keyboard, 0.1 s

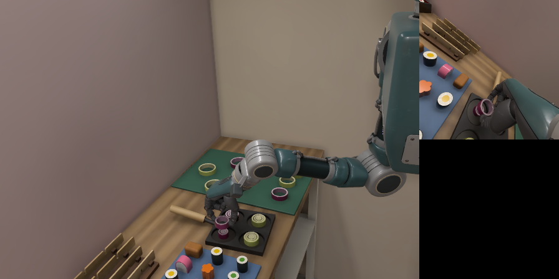R -20 596 743, -1 100 1, -89 -2 46, 21, tips 15 22 124, 15 73 125, 6 43 73, -10 40 65, -22 39 59. Base. Camera 660, -4 43 90, 100 9 0

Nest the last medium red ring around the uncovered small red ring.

> f4 x3
